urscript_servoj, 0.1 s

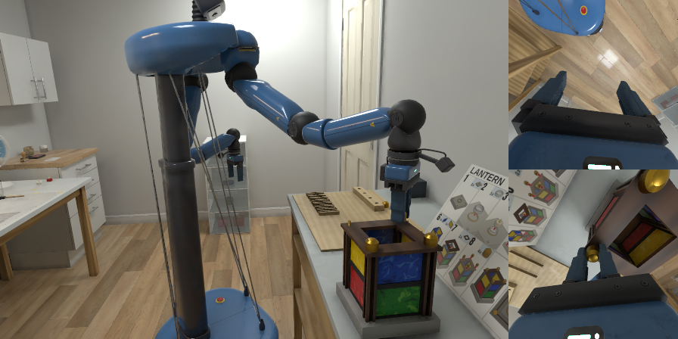R joints 86 59 47 0 -105 165, 122 -859 207, 0 0 -100, -95 -33 0, 25. L joints 9 -25 134 0 -109 -9, 271 244 41, 0 0 -100, 0 100 0, 94. Torso joints 726. Base. Camera -540 -1324 512, 49 84 -24, 85 -52 -5
servoj([1.5056, 1.0234, 0.8121, -0.0016, -1.8381, 2.8736]) # right
rq_move(188) # right
servoj([0.1499, -0.4363, 2.3388, 0.0013, -1.9015, -0.1540]) # left
rq_move(0) # left
set_torso([0.726])
set_base([0.000, 0.000, 0.0000])

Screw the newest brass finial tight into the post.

servoj([1.5056, 1.0233, 0.8117, -0.0017, -1.8376, 2.8475]) # right
rq_move(149) # right
set_base([0.000, 0.000, -0.0001])
